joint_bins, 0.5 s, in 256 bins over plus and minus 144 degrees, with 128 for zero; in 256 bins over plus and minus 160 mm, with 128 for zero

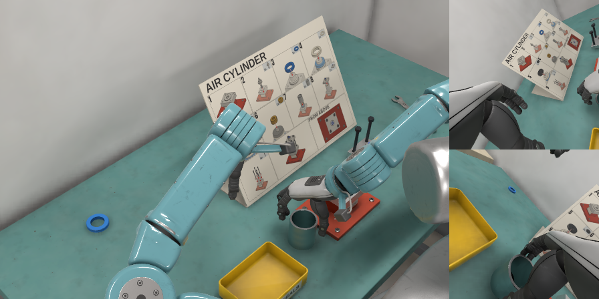R joints 127 16 -105 118 65 -67 87, 486 28 56, 0 0 -100, 91 40 0, 74, tips 15 1 125, 24 90 126, 7 90 126. L joints 129 52 -77 113 88 -87 47, 526 191 231, 0 0 -100, -96 28 0, 63, tips 15 -8 125, 21 -86 126, 4 -86 126. Torso joints 152. Base. Camera -159 617 1005, 64 -40 -66, -52 -85 0

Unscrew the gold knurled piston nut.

130 129 130 128 131 127 126 202 128 128 128 128 128 128 128 128 128 128 128 128 128 128 128 128 169 128 128 128 128 128 128 128 128 128 128 128 128 128
